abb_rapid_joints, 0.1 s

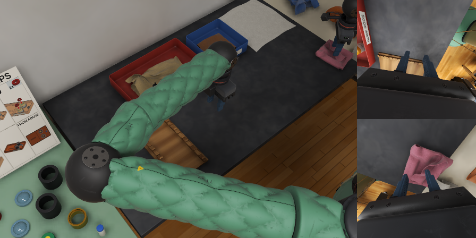R joints 90 84 -100 123 83 -82 -2, 574 -499 61, 0 -1 -100, 66 -75 1, 44. L joints 103 45 -104 125 95 -81 -12, 617 124 153, 0 0 -100, -100 0 0, 36. Torso joints 668. Base. Camera 106 683 1091, 46 -37 -81, -62 -78 0
T_ROB_R: MoveAbsJ [89.8,84.4,-99.8,123.3,83.3,-81.8,-1.8], vmax, fine, tool0;
T_ROB_R: g_MoveTo 43.5;
T_ROB_L: MoveAbsJ [103.3,45.1,-104.3,124.6,94.6,-80.7,-11.9], vmax, fine, tool0;
T_ROB_L: g_MoveTo 35.6;
Set_torso [667.9];
Set_base [0.0,0.0,0.0];

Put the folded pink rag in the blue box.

T_ROB_R: MoveAbsJ [89.2,84.0,-99.3,123.4,83.4,-81.9,6.8], vmax, fine, tool0;
Set_base [0.1,0.0,0.0];
